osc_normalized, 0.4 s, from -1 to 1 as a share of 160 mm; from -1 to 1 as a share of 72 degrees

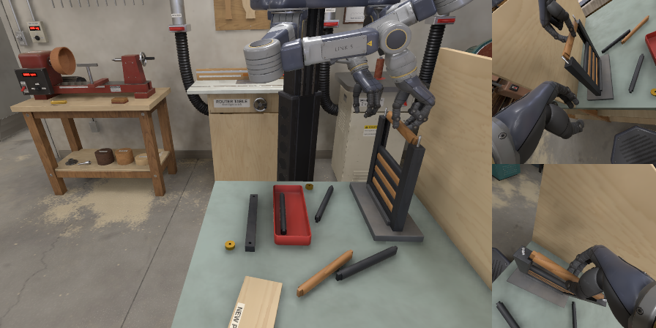R 480 -88 288, -11 -13 -99, 50 85 -16, 12, tips 16 31 125, 24 57 125, 7 57 125, -10 43 56, -22 41 51. L 254 3 247, -1 0 -100, -100 0 1, 33, tips 15 -23 124, 23 -71 125, 6 -70 125, -10 -41 66, -22 -39 59. Base. Camera 973 -790 578, -80 37 -47, 44 90 -3

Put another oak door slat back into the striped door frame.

[-0.014, -0.026, -0.041, 0.095, -0.056, -0.001, 1.00, 0.000, 0.000, 0.000, 0.000, 0.000, 0.000, 0.000, 0.000, 0.000, 0.000, 0.000, 0.000, 0.000, 0.000, 0.000, -0.001, -0.002, 0.000, 0.000, 0.000, 0.000, 0.30, 0.000, 0.000, 0.000, 0.000, 0.000, 0.000, 0.000, 0.000, 0.000, 0.000, 0.000, 0.000, 0.000, 0.000, 0.000, 0.000, 0.000, 0.000]
